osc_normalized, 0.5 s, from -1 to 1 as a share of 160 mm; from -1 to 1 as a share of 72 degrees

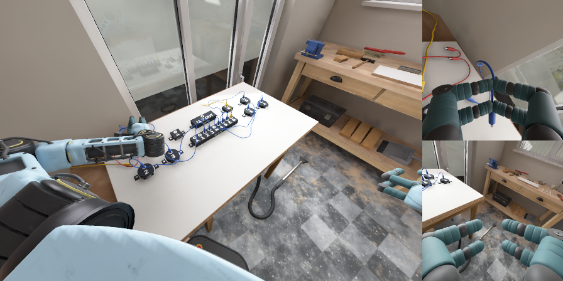R 490 -395 233, 93 0 -36, 11 -96 27, 25, tips 19 -21 109, 19 21 109, -19 21 109, -19 -21 109. L 394 509 160, 35 89 -30, 63 2 78, 0, tips 19 5 108, 19 -5 108, -19 -6 107, -19 6 107. Base. Head 22 50. Camera 121 27 592, 60 25 -76, 38 -92 0

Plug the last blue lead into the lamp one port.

[0.000, 0.000, 0.000, 0.000, 0.000, 0.000, 0.54, 0.000, 0.000, 0.000, 0.000, 0.000, 0.000, 0.000, 0.000, 0.000, 0.000, 0.000, 0.000, 0.030, -0.177, 0.052, 0.334, 0.468, -0.102, 1.00, 0.000, 0.000, 0.000, 0.000, 0.000, 0.000, 0.000, 0.000, 0.000, 0.000, 0.000, 0.000, 0.000, 0.000, 0.000, 0.000, 0.000]
